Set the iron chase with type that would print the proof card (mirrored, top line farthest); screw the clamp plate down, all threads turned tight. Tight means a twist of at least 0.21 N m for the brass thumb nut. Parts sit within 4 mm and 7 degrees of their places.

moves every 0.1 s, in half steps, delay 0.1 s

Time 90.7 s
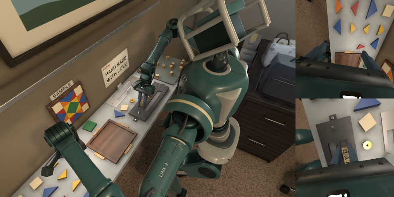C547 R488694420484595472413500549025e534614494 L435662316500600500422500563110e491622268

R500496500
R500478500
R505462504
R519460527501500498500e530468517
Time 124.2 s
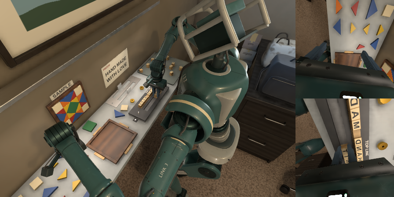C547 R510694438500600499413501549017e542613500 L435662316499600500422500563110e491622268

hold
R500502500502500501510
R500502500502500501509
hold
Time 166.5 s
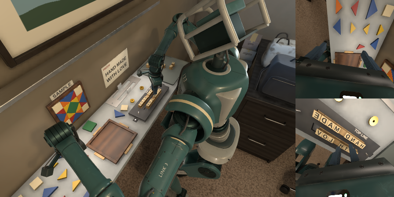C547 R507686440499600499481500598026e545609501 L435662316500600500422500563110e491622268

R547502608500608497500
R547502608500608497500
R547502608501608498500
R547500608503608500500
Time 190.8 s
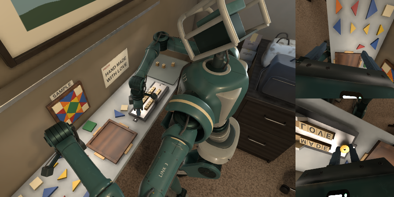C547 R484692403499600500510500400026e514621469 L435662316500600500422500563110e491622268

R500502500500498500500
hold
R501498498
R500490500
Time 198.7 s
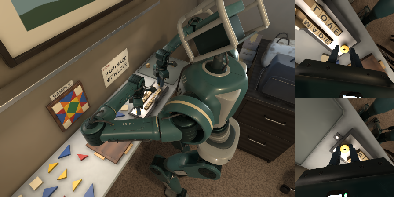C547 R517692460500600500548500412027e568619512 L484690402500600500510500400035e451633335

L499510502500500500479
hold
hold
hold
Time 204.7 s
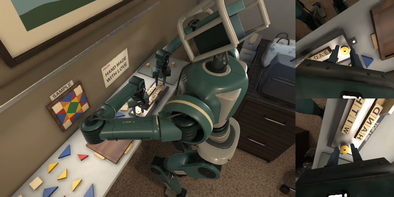C547 R517693460500600500403500475035e569622512 L484692403500600500410500457035e450630336

R500500500500386500500 L500500500500386500500
R500500500500384500500e498488499 L500500500500386500500
R500500500500386500500 L500502500502386501500e500510497
R500500500501386498500 L500500500502386501500
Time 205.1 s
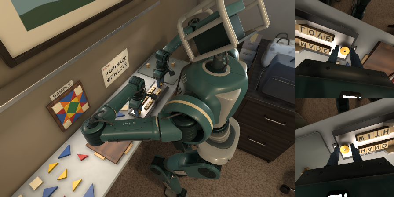C547 R517693460500600500455500411035e568621512 L484693403500600500472500404035e451633336

R502500501501386498500 L500498500500384500500
R500500500500394500479 L500500500501394498479
R500500500500432500500 L500502500500432500500
L500500500500474500500
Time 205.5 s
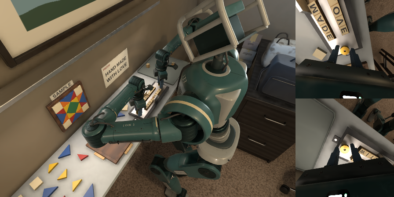C547 R517693460500600500531500405030e568620512 L484692403500600500548500412030e451636335

R500500500500496500500
R500500500500508500500 L500500500500508500500e498494499
R500500500500548500500 L500500500500548500500e499488502
R500500500500590500500 L500500500500590500500
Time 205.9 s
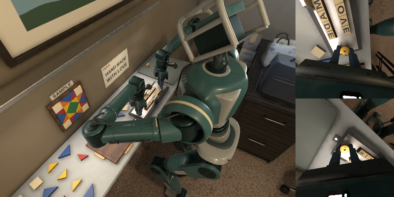C547 R517693460500600500530500404026e568620512 L484692403500600500547500412027e451636335

R500500500500610500500e502502501 L500500500500610500500
R500500500500614500500 L500500500500614500500
R500500500500614500500 L501500498499616502500e499484504
R500500500499614502500 L501500498499616502500
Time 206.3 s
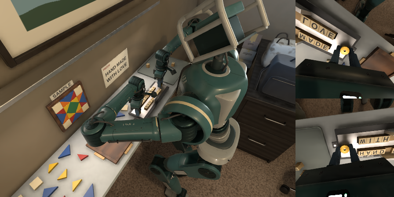C547 R517693460500600500443500418026e568621512 L484692403500600500459500409027e451633335

R500500500499614502500 L501500498497614500500
R500500500499614502500e504502501 L501500498497614500500
R500500500499614502500 L501500498497614500500
R500500500500616500500 L501500498500614500500e500486503
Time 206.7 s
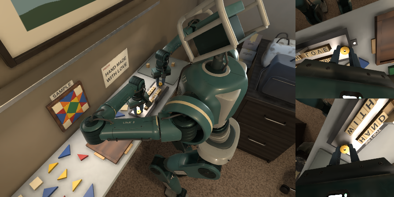C547 R517693460500600500403500477026e569622512 L484692403500600500408500460027e450631336

R500500500500614500500 L500500500500614500500
R500500500499614502500 L500500500499614502500
R500500500499614502500 L498500499499614502500
R500500500500614500500e501500498 L498500499497614500500
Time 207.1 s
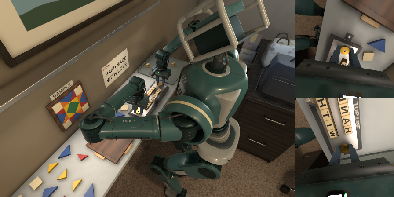C547 R517693460500600499425500566026e569624512 L484693403500600500414500551027e450628336

R500500500500616500500 L498500499497616500500
R500500500500616500500 L498500499500616500500
R500500500500614500500 L498500499500614500500e500486500
R500500500500614500500 L498500499499614502500
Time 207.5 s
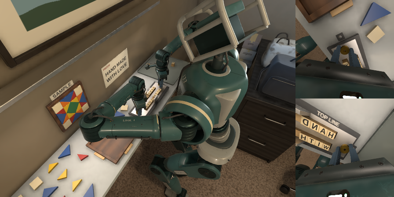C547 R517693460500600500490500599026e569624512 L484693403500600501471500596027e450627336

R499500502500614500500e502504501 L498500499499614502500
R499500502499616502500 L500500500497614500500
R499500502499616502500e503502500 L500500500497614500500
R499500502500614500500 L500500500499616502500
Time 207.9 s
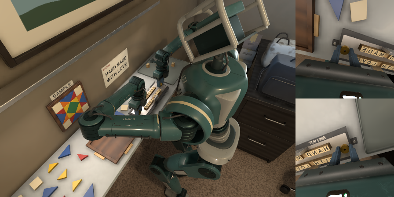C547 R517693460500600500575500566026e570626512 L484693403500600500561500579027e450625337

R499500502500614500500 L500500500499614502500
R499500502500614500500e502502501 L500500500499614502500
R500500500500614500500 L500500500499614502500
R500500500500608500500 L500500500499608502500
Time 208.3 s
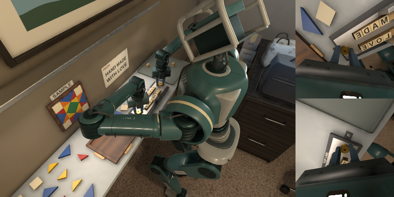C547 R517693460500600500600500499026e569627512 L484693403500600500598500517027e450624337

R500500500500568500500 L500500500499568502500
R500500500500524500500 L500500500500524500500
L500500500500504500500
hold
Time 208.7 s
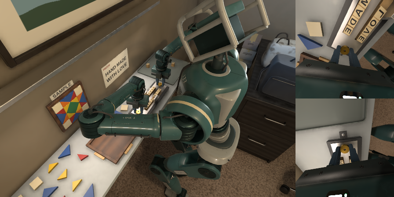C547 R517693460500600500591500459026e570628512 L484693403500600500597500477027e450623337

R500500500500500500510 L500500500500500500510
R500500500500500500508 L500500500500500500509
hold
hold
R500500500500492500500 L500500500500492500500
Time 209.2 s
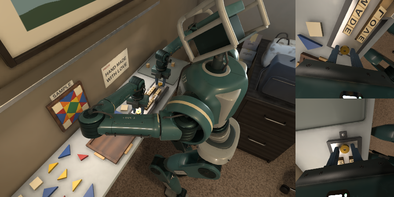C547 R517693460500600500591500459036e570628512 L484693403500600500597500477036e450623337

R500500500500454500500 L500500500500454500500e500498500
R500500500500412500500e502494501 L500500500500410500500
R500500500500390500500 L500500500500390500500
R500500500502386501500 L500500500502386501500
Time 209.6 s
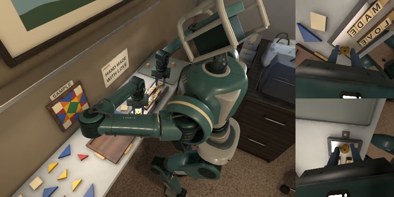C547 R517693460500600500600500491034e570627512 L484693403500600500600500510036e450623337

R500502500500386500500e496488499 L500502500502386501500
R500500500500386500500 L500500500503386500500
R500498500500384500500 L500500500501386498500
R500498500502386501500 L500500500501386498500e500504497
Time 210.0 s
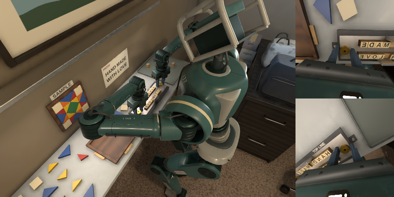C547 R517693460500600500573500568034e569625512 L484693403500600500559500581036e450625337

R499500502502386501500 L500500500500386500500
R500500500501386498500 L500498500500386500500
R500500500501386498500e499492502 L500500500502386501500
R500500500500384500500 L500500500502384501500
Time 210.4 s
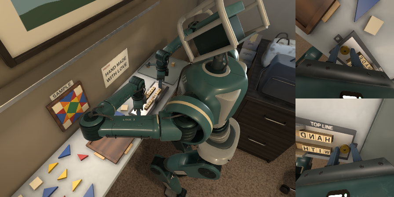C547 R517693460500600500497500600034e569625512 L484693403500600500479500598036e450626337

R500500500500386500500 L500500500501386498500
R500500500500386500500e497488497 L500500500501386498500
R500500500500386500500 L500500500502386501500
R500500500500386500500 L500500500502386501500e500502500
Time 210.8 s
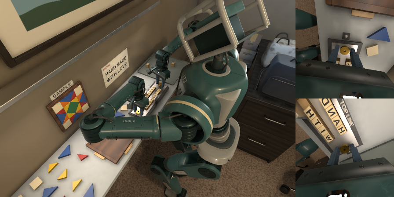C547 R517693460500600500423500564034e569623512 L484693403500600500413500549036e450629336

R500500500501386498500 L500500500500386500500
R500500500501386498500 L500500500500386500500
R500500500500384500500 L500500500500384500500
R500500500500386500500e500490500 L500500500503386500500
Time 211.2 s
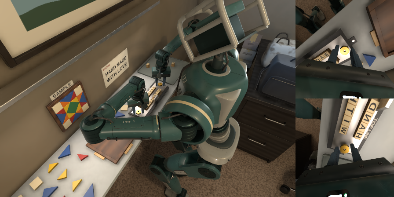C547 R517693460500600500401500485034e568622512 L484693403500600500406500467036e450630336

R500500500500386500500 L500500500502386501500
R500500500500386500500 L500500500500386500500e500506500
R500500500500386500500 L500502500501386498500
R500500500503386500500 L500502500500386500500
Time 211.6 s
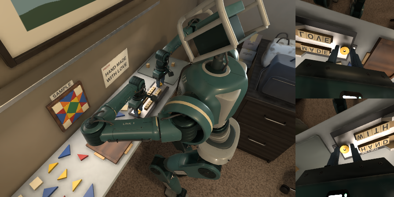C547 R517693460500600500446500416034e569621512 L484693403500600500462500407036e451633336

R500500500503384500500e494490498 L500500500500384500500
R500500500501392498479 L500500500500394500479
R500500500500432500500 L500500500500432500500
L500500500
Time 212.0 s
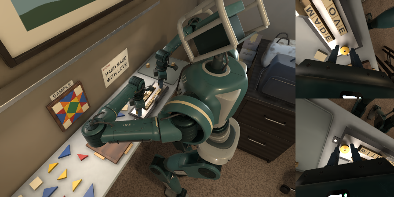C547 R517693460500600500525500403030e568620511 L484693403500600500543500410033e451636335

L500500500500496500500
R500500500500508500500 L500500500500508500500
R500500500500548500500 L500500500500548500500
R500500500500590500500 L500500500500590500500
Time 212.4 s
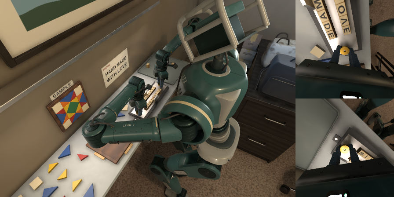C547 R517693460500600500534500406027e568620511 L484693403500600500551500414027e451636335

R500500500499610502500e502502501 L500500500500610500500e497482500
R500500500499614502500 L500500500500614500500
R500500500497614500500 L500500500499614502500
R500500500497614500500 L501500498499614502500
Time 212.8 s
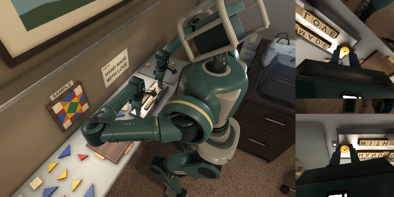C547 R517693460500600501461500408027e568621512 L484693403500600500480500402027e451633335

R500500500499614502500e504502501 L501500498499614502500
R500500500499614502500 L501500498497614500500e497482503
R500500500499614502500 L501500498497614500500
R500500500499614502500 L500500497497614500500
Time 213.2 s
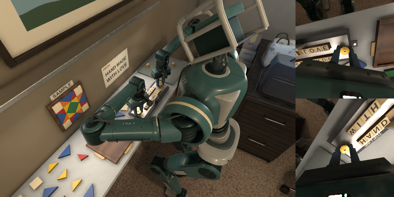C547 R517693460500600500405500468027e568621512 L484693403500600500413500450027e450631336

R500500500500616500500 L498500499500616500500
R500500500500614500500 L498500499500614500500
R500500500500614500500 L498500499497614500500
R500500500499614502500e501504498 L498500499499614502500
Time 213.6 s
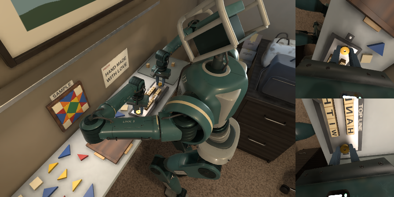C547 R517693460500600500418500558027e569624512 L484693403500600501409500542027e450629336

R500500500499614502500 L498500499499614502500
R500500500500616500500 L498500499499616502500e499482502
R500500500500616500500 L498500499499616502500
R500500500500614500500 L498500499497614500500
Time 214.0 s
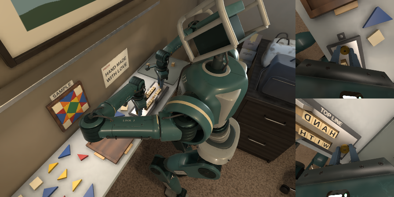C547 R517693460500600500479500598027e569624512 L484693403500600500461500592027e450627336

R500500500500614500500e503504503 L498500499497614500500
R500500500499616502500 L498500499499614502500
R500500500499614502500 L498500499499614502500
R500500500499614502500e503504500 L498500499499614502500
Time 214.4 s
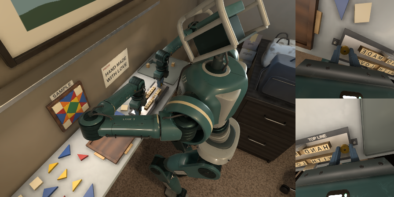C547 R517693460500600500560500580027e569626512 L484693403500600500543500590027e450625336

R500500500499614502500 L498500499497614500500
R500500500499614502500 L498500499499614502500
R500500500499616502500e500502500 L498500499499616502500
R500500500500608500500 L500500500499608502500e500492506
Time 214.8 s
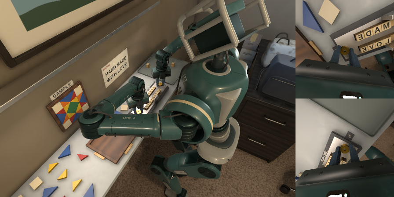C547 R517693460500600500600500509027e570627512 L484693403501600500596499528027e450623337

R500500500500568500500 L500500500499568502500
hold
R500500500500504500500
hold
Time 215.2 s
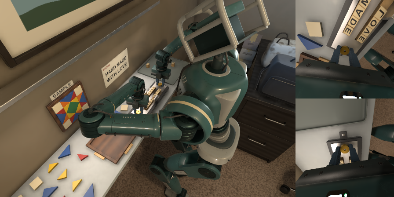C547 R517693460500600500591500459027e569627512 L484693403500600500597500477027e450622337

R500500500500500500510 L500500500500500500510
R500500500500500500508 L500500500500500500509
hold
hold
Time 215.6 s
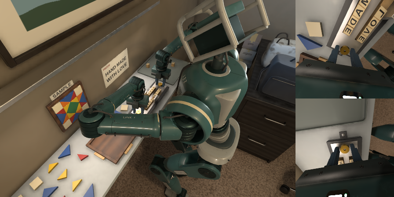C547 R517693460500600500591500459035e569627512 L484693403500600500597500477036e450622337

R500500500500492500500 L500498500500492500500
R500500500500452500500 L500498500500454500500
R500500500500410500500 L500500500500412500500
R500500500500390500500 L500502500502390501500
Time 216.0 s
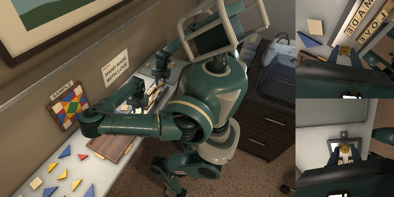C547 R517693460500600500596500472035e569627512 L484693403500600500600500491036e450623337

R500500500500386500500 L498500499502386501500e501504498
R500500500501386498500 L500500500500386500500
R500500500501386498500 L500500500501386498500
R500500500500386500500 L500500500501384498500
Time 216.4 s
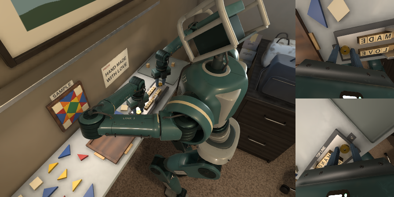C547 R517693460500600500580500560035e569626512 L484693403500600500567500574036e450625337

R500500500500386500500e500490500 L500500500500384500500e498504499
R500500500500386500500 L500500500500386500500
R499500502500386500500 L500500500502386501500
R500500500500386500500 L500500500502386501500
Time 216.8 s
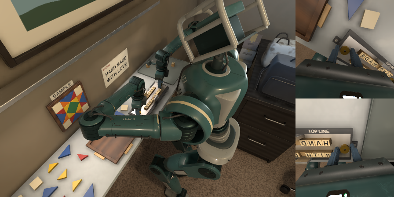C547 R517693460500600500508500600035e569625512 L484693402500600500489500599036e450626336

R500500500502386501500e497492500 L500500500501386498500
R500500500502384501500 L500500500501386498500
R500500500500384500500 L500500500500386500500
R500500500501386498500 L500500500500386500500e500504500
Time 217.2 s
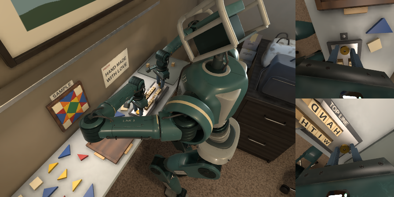C547 R517693460500600500438500579035e569624512 L484693402500600500425500566036e450628336

R500500500501386498500 L500500500502386501500
R500498500500386500500e497488497 L500500500502386501500
R500500500500386500500 L500502500500386500500
R500500500500386500500 L500500500500386500500
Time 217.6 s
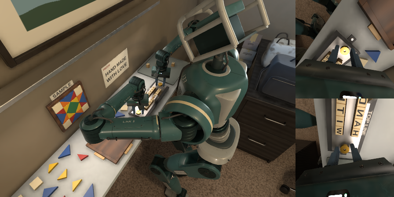C547 R517693460500600500400500496035e569622512 L484693403500600500403500477036e450630336

R500500500501386498500 L500500500500386500500
R500500500501386498500e496492499 L500500500502386501500
R500500500500386500500 L500500500502384501500
R500500500500386500500 L500500500501384498500e501506498
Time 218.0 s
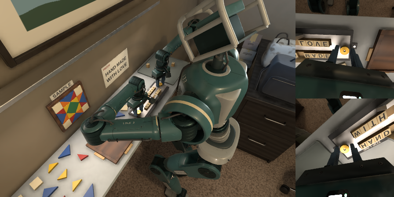C547 R517693460500600500429500430035e568621512 L484693403500600500443500418036e451633335

R500500500500384500500 L500500500501386498500
R500500500501384498500 L500500500500386500500
R500500500501394498479e496490499 L500500500500394500479
R500500500502432501500 L500500500500432500500
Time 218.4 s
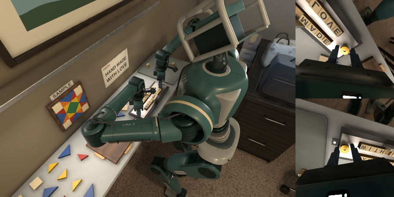C547 R517693460500600500506500400035e568621512 L484693403500600500525500403036e451635335

hold
R500500500500496500500 L500500500500496500500
R500500500500508500500 L500500500500508500500
R500500500500548500500 L500500500500548500500
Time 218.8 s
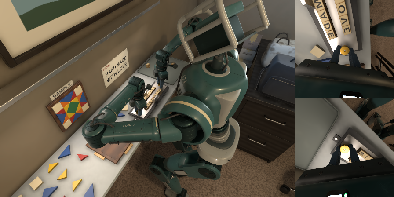C547 R517693460500600500536500407027e568620511 L484693403500600500553500415027e451636335

R500500500500590500500 L500500500500590500500e499486502
R500500500500610500500 L500500500499610502500
R500500500499614502500 L501500498499614502500
R500500500499616502500e504504501 L501500498498614499500
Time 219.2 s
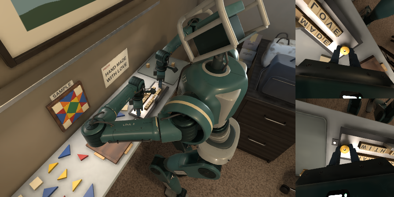C547 R517693460500600500482500402027e568621512 L484693403500600500501500400027e451634335

R500500500499614502500 L501500498498614499500e499486502
R500500500499614502500 L501500498499614502500
R500500500499614502500 L501500498499614502500
R500500500499614502500 L501500498497614500500
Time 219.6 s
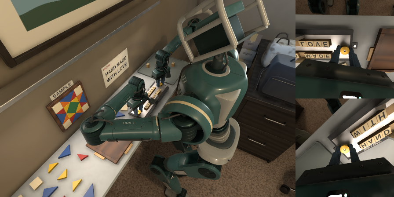C547 R517693460500600501409500458027e568622512 L484693403500600501419500441027e451631336

R500500500499614502500 L500500497497616500500
R500500500499616502500e504504501 L500500497499616502500e499482502
R500500500499614502500 L500500497500614500500
R500500500499614502500 L500500497497614500500
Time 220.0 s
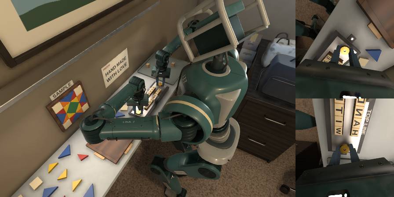C547 R517693460500600500405500530027e569623512 L484693403500600500401500511027e450629336

R500500500500616500500e502506501 L498500499497614500500
R500500500500616500500 L498500499497614500500
R500500500500614500500 L498500499500614500500
R500500500500614500500e502504501 L498500499500616500500
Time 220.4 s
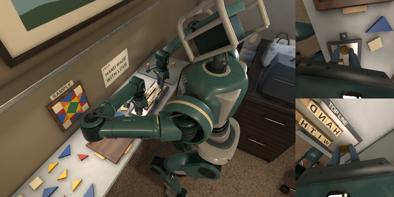C547 R517693460500600500469500595027e569625512 L484693403500600500452500587027e450627336

R499500502499614502500 L498500499499614502500
R499500502499614502500 L498500499499614502500e500486506
R499500502500614500500 L498500499499614502500
R499500502500616500500e502502501 L498500499497616500500
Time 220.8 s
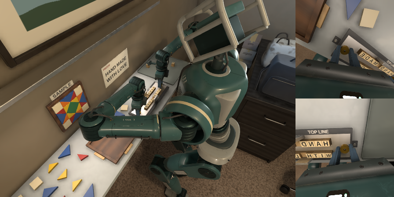C547 R517693460500600500541500591027e569626512 L484693403500600501523499597026e450626336

R499500502500616500500 L498500499497616500500
R499500502500614500500 L498500499499614502500
R499500502500614500500e500504500 L498500499499614502500
R499500502500616500500 L498500499499614502500
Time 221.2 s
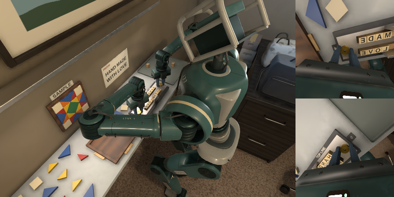C547 R517693460500600500595500530027e569627512 L484693403501600500588499547026e450624337

R499500502499608502500 L500500500499606502500
R499500502500568500500 L500500500499568502500
hold
R499500502502504501500 L500500500500504500500
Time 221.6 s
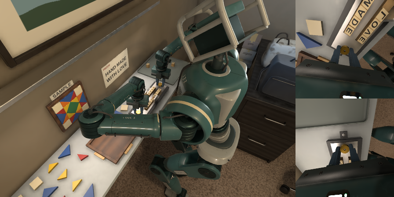C547 R517693460500600500592500460027e570628512 L484693403500600500598500479026e450623337

hold
hold
R499500502500500500510 L500500500500500500510
R500500500500500500508 L500500500500500500509
